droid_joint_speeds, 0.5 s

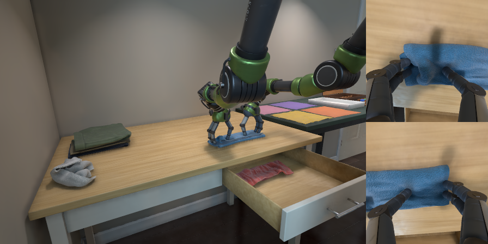R joints 1 23 63 38 -89 85, 599 -163 845, 0 -3 -100, 4 -100 3, 62, tips 0 -40 145, 12 39 147, -12 39 147. L joints -14 23 63 38 -76 101, 587 28 844, 0 3 -100, 5 -100 -3, 62, tips 0 40 146, 12 -41 147, -12 -38 147. Torso joints 721. Base. Camera -201 533 1184, 90 -36 -26, -38 -92 -5

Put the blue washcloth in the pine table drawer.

[0.00, 0.00, 0.00, 0.00, 0.00, 0.00, 0.50, 0.000, 0.000, 0.000, 0.000, 0.000, 0.000, 0.000, 0.000, 0.000, 0.01, 0.00, 0.00, 0.02, 0.00, -0.01, 0.69, 0.000, -0.006, -0.001, 0.000, 0.009, 0.000, 0.000, 0.007, -0.001, 0.000, 0.000, 0.000, 0.000]
